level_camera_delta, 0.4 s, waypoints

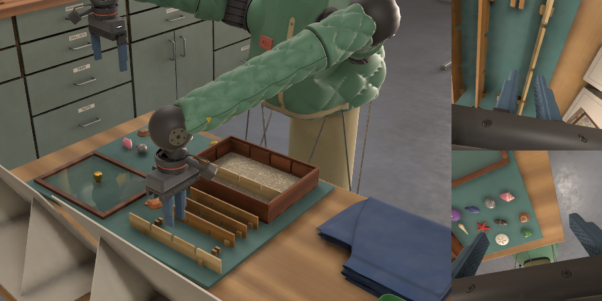R -312 574 1569, 0 100 0, -69 0 72, 110. L -108 736 1067, 0 100 0, -63 0 -77, 22. Base. Camera 822, 0 48 88, 100 0 0

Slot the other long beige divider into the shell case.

R500500500 L494551493 B500500500
